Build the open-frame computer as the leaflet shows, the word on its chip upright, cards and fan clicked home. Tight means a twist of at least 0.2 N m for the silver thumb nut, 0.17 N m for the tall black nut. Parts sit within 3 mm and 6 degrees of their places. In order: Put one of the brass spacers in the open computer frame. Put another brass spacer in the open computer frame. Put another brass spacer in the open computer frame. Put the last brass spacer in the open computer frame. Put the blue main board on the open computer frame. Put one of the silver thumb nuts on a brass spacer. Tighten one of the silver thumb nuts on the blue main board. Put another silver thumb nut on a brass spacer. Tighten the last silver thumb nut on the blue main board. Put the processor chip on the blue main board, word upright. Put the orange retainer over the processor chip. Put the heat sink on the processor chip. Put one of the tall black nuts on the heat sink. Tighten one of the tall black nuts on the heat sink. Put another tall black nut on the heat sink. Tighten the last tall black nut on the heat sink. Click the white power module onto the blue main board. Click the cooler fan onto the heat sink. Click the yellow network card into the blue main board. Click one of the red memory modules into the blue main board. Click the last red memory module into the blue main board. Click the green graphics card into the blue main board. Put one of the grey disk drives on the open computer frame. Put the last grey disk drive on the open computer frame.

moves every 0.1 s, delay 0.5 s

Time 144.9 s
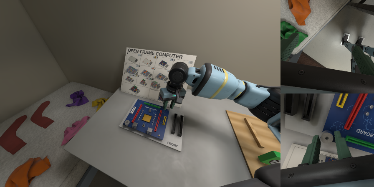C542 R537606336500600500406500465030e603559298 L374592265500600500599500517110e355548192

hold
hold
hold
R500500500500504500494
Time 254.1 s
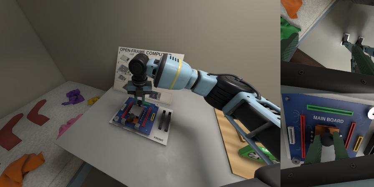C542 R498598338500600500597500477023e567554309 L374592265500600500599500517110e355548192

R500500500499540499500
R500500500499520500500
hold
hold
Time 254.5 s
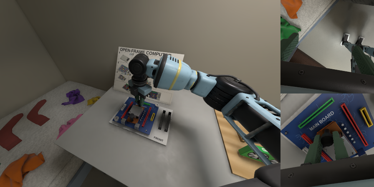C542 R498598338500600500553500415023e567556309 L374592265500600500599500517110e355548192

R500500500500500500510
R500500500500500500507
hold
hold
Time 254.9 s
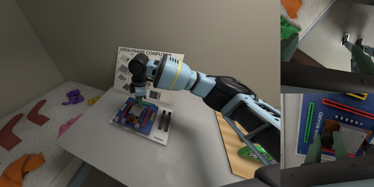C542 R498598338500600500509500400023e567556309 L374592265500600500599500517110e355548192

R500500500500496500500
R500500500500478500500
R500500500500459500500e502496500
R500500500500449500500
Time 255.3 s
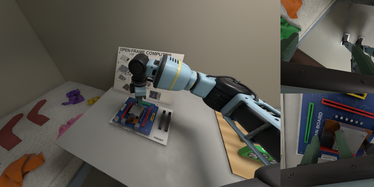C542 R498598338500600500509500400030e567556309 L374592265500600500599500517110e355548192

R500500500500448500500
R500500500500448500500
R500500500500448500500e501495500
R500500500500448500500
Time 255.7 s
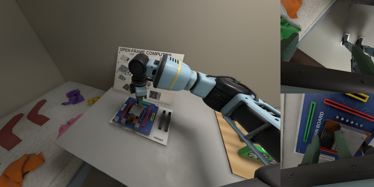C542 R498598338500600500531500405030e567556309 L374592265500600500599500517110e355548192

R500499500500448500500
R500500500499448500500
R500500500499448500500e501497500
R500500500500448500500
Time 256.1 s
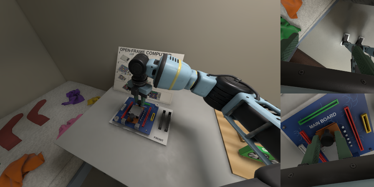C542 R498598338500600500589500455030e567554309 L374592265500600500599500517110e355548192

R500500500500448500500
R500499500500448501500
R500500500500448501500e502496500
R500500500500448500500
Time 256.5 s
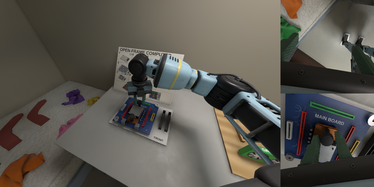C542 R498598338500600500595500531030e567554309 L374593265500600500599500517110e355548192

R500500500500448500500
R500500500500448500500
R500500501500448500500e500497500
R500500500500448500500
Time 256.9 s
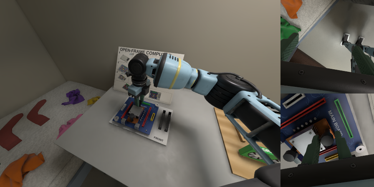C542 R498598338500600500545500589030e567553309 L374592265500600500599500517110e355548192

R500500500500448501500
R500500500500448501500e502498500
R500500500500448500500
R500500500500448500500
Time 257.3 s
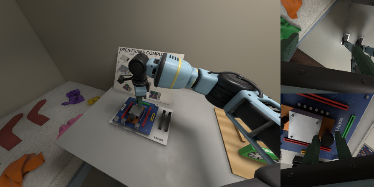C542 R498598338500600500469500595030e567552309 L374592265500600500599500517110e355548192

R500500500500452500500
R501500500500470500500
R500500500500489501500
hold
